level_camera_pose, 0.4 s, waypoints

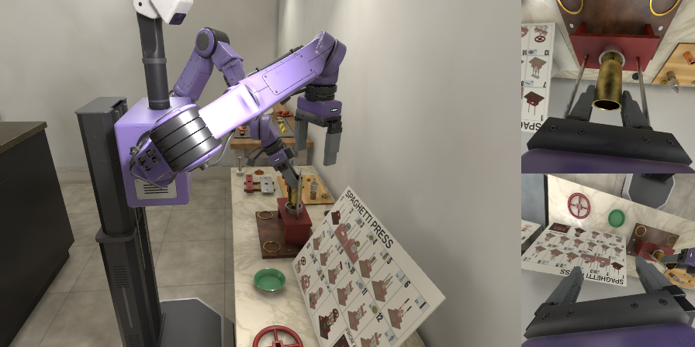R 127 261 699, 0 100 0, -51 0 86, 94. L 117 464 971, 53 85 -4, 8 0 100, 48. Base. Camera 673, 1 41 91, 100 -1 0
R532565425500600500449500586094 L529616493553585496508500600048 B500500500

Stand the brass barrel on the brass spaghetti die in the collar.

L528619493553585496507500600037
